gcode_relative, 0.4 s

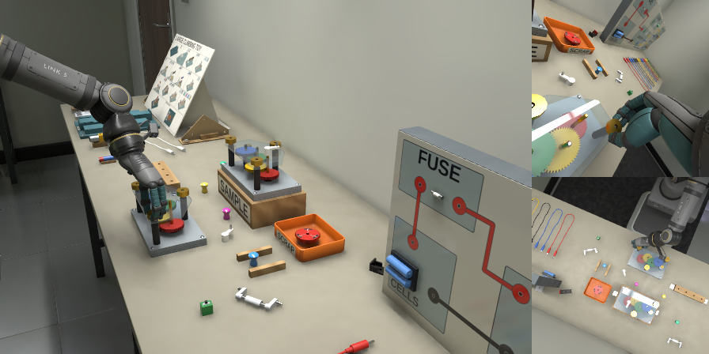R 468 -28 885, 0 0 -100, 25 -97 0, 17, tips 9 24 104, 18 54 105, 3 54 105. Base. Camera 315 -887 1321, 38 84 -40, 91 -41 -1

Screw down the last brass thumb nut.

G91 G1 X0.0 Y0.0 Z0.0 A0.0 B0.0 C0.0 S22.2
M100 (thumb) -7.9 -18.8 3.9
M100 (index) 1.3 13.0 2.9
M100 (middle) -0.3 5.5 0.3
